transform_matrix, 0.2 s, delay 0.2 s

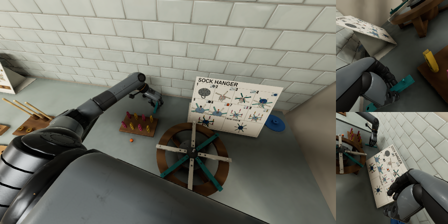R 422 -417 1157, 1 0 -100, 62 78 0, 23, tips 17 27 124, 25 66 125, 6 67 125, -13 40 67. L 542 267 845, 2 -4 -100, -16 99 -4, 11, tips 16 -32 124, 25 -60 125, 6 -60 125, -13 -41 58. Base. Camera 119 25 1445, 55 20 -81, 35 -94 0
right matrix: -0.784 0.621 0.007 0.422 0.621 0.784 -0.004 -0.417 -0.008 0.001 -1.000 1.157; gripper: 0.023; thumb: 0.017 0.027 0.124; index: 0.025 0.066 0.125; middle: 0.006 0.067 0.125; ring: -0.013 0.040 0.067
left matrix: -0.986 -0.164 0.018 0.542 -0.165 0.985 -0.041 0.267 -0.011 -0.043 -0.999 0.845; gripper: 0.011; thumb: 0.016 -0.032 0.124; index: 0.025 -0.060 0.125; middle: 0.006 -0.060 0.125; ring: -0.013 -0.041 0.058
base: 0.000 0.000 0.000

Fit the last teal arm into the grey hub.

left matrix: -0.973 0.231 0.004 0.511 0.230 0.972 -0.040 0.232 -0.013 -0.038 -0.999 0.912; gripper: 0.000; thumb: 0.018 -0.045 0.120; index: 0.025 -0.054 0.123; middle: 0.006 -0.055 0.123; ring: -0.013 -0.041 0.057
